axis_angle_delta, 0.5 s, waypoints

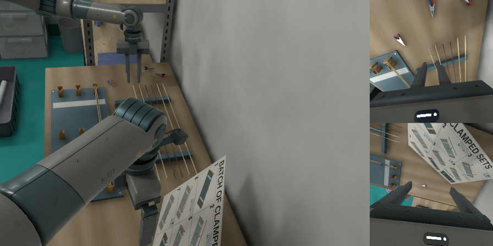R 396 -494 303, 0 0 -100, 0 -100 0, 128. L 630 219 86, -4 -26 -96, 95 -30 4, 30. Base. Camera 271 -829 917, 38 62 -69, 90 -41 14

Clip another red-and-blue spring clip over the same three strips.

right position: -0.1 0.0 0.1; rotation: -0.61 -0.79 -0.03 0.1
left position: 6.7 12.0 -3.6; rotation: 0.96 -0.17 -0.22 15.2; gripper: 2.9
base: -0.1 0.0 0.0
